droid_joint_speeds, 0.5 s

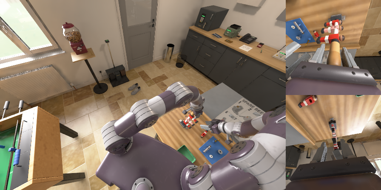R joints 27 42 14 109 -108 -32 29, 444 -262 243, 27 42 -86, -83 56 1, 46. L joints -37 59 7 71 15 23 -29, 509 -181 239, 20 -28 -94, 81 59 0, 54. Torso joints 941. Base. Camera 11 30 959, 53 27 -80, 44 -90 0

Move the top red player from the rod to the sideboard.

[0.00, 0.00, 0.00, 0.00, -0.01, 0.00, 0.00, 0.51, 0.00, 0.07, -0.02, -0.07, -0.02, 0.03, 0.02, 0.96, 0.000, 0.000, 0.000, 0.000]
